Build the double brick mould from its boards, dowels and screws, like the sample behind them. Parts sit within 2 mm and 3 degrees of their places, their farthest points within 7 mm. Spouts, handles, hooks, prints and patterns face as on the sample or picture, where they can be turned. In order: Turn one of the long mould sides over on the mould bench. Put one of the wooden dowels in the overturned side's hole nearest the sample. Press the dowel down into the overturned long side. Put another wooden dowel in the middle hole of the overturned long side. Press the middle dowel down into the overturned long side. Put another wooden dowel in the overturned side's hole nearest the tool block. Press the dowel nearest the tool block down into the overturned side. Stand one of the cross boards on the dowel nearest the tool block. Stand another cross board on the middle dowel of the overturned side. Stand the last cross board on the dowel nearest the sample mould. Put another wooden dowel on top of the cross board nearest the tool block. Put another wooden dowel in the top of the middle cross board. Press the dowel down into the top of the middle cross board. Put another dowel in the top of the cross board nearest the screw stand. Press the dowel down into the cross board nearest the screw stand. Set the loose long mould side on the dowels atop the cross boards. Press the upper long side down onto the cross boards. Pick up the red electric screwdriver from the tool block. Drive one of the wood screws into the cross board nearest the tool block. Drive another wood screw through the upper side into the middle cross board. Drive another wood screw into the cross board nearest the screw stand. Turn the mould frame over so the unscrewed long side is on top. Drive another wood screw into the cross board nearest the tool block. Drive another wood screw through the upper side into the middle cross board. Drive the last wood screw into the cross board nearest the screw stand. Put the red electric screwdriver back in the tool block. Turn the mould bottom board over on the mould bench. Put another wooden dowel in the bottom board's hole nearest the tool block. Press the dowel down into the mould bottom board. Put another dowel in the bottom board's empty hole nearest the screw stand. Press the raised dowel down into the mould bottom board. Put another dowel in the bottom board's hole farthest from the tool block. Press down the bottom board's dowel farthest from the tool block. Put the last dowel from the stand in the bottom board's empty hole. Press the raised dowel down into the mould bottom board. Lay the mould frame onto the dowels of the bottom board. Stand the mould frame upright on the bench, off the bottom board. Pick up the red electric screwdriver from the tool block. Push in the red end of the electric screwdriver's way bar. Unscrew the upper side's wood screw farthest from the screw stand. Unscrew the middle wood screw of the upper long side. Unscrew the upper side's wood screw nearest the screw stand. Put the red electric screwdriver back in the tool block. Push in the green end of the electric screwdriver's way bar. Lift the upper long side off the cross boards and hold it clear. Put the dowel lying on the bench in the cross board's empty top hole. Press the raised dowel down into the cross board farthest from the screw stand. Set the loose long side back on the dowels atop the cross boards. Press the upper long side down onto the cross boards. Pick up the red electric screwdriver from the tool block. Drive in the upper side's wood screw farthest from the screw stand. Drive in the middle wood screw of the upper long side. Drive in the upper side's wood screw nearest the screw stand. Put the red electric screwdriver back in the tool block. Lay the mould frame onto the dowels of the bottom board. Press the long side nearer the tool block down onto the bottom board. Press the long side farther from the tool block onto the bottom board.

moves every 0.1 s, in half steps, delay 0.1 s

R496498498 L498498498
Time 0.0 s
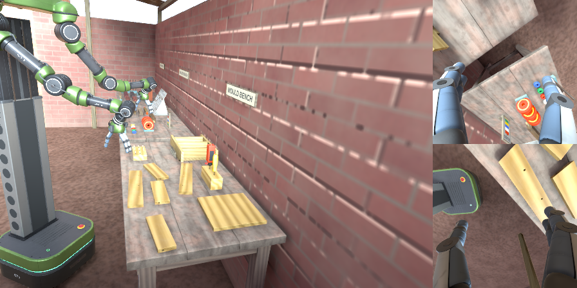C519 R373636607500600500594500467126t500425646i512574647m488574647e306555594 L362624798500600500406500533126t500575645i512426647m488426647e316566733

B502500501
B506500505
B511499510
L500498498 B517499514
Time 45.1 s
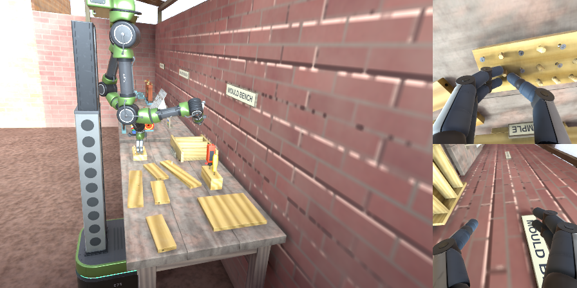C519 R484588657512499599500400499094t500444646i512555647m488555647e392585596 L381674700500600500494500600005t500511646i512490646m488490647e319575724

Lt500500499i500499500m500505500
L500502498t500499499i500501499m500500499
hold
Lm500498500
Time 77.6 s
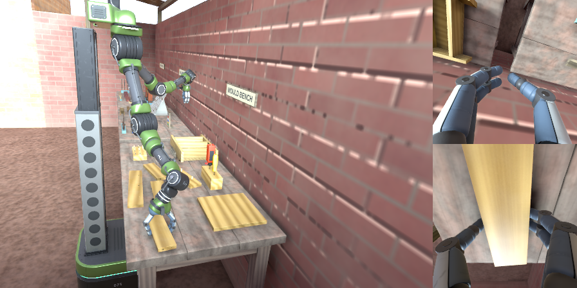C519 R452683494500600500591500541068t500459645i512544646m488544646e420588561 L443605830500600500450500587009t500513645i512488647m488488646e398572751

R503428524500482506500
R506442540503470510500
R507462550503462512500
R509478556503458514500
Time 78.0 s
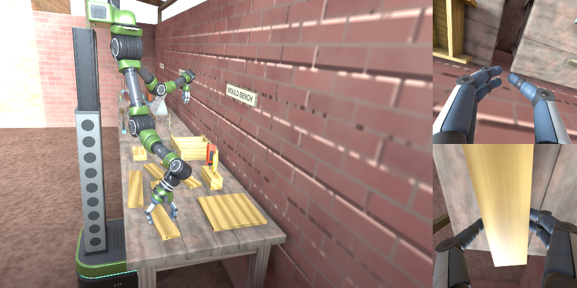C519 R453672499496600500585504552068t500459645i512544646m488544646e415592568 L443605830500600500450500587009t500513645i512488647m488488646e398572751

R509484558503456516500
R509484556501456516500
R509484558501456518500
R509484558501456518500
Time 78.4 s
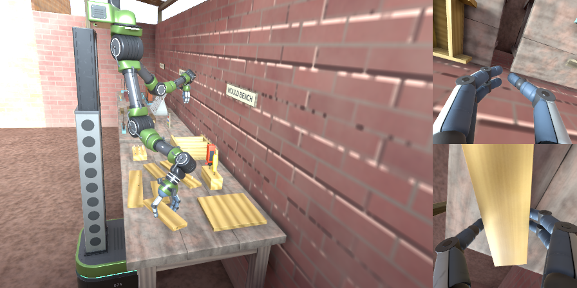C519 R455669509486599499568510572068t500459645i512544646m488544646e412595577 L443605830500600500450500587009t500513645i512488647m488488646e398572751

R509484558501456518500
R509484558499456516500
R507484560499456518500
R507484560499456518500
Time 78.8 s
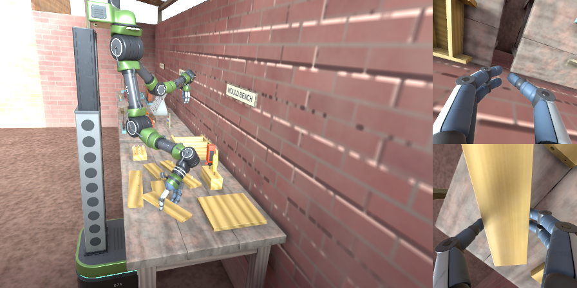C519 R456666519476597494545517588068t500459645i512544646m488544646e408597584 L443605830500600500450500587009t500513645i512488647m488488646e398572751

R509484560499456518500
R509486560497456518500
R509486558495456518500
R507486560495458518500
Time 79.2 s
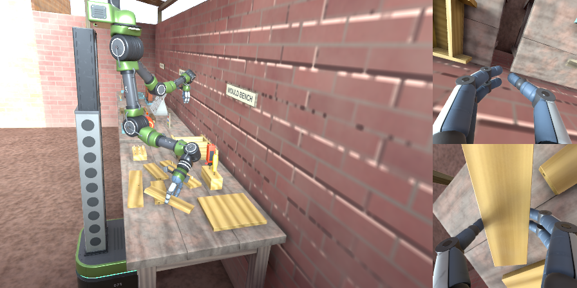C519 R458664529468593484518522596068t500459645i512544646m488544646e403599590 L443605830500600500450500587009t500513645i512488647m488488646e398572751

R507484560495458518500
R507484560495458518500
R507486560493458520500
R507484560493458520500
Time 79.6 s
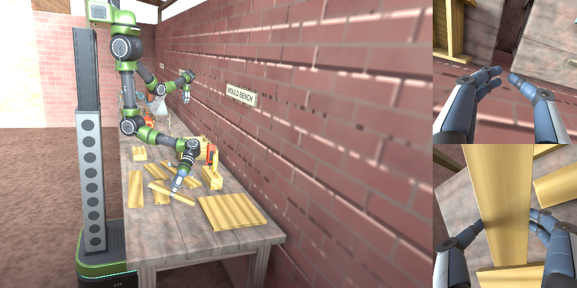C519 R460661540463589472490526596068t500459645i512544646m488544646e397599594 L443605830500600500450500587009t500513645i512488647m488488646e398572751

R509486560491458521500
R507484560491458519500
R507486560491458519500
R507486560489458519500
